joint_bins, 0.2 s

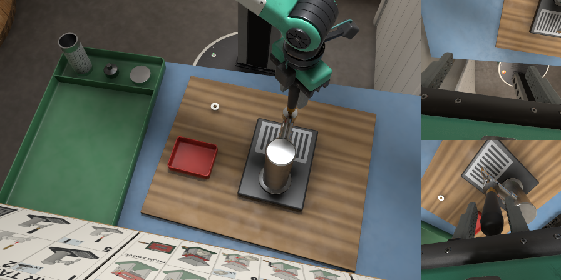R joints 102 -15 -114 68 -69 70 114, 553 208 1077, 0 1 -100, 61 80 1, 41. L joints 135 -13 129 108 -131 -59 -68, 499 469 1219, 0 0 -100, 0 -100 0, 110. Torso joints 777. Camera 1019 225 1785, -41 -19 -89, -30 95 -6

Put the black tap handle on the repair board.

128 128 127 128 129 127 139 95 128 128 128 128 128 128 128 255 128
